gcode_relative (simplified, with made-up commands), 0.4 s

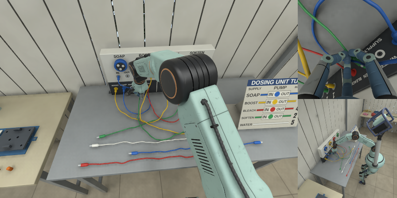R 622 195 64, 21 -1 -98, 96 17 21, 0, tips 0 -6 147, 11 5 148, -5 3 148. Base. Head -6 49. Camera 50 202 676, 66 -7 -75, -10 -99 0

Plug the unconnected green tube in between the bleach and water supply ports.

G91 G1 X6.7 Y-0.8 Z2.7 A-0.4 B7.4 C5.9 S7.1
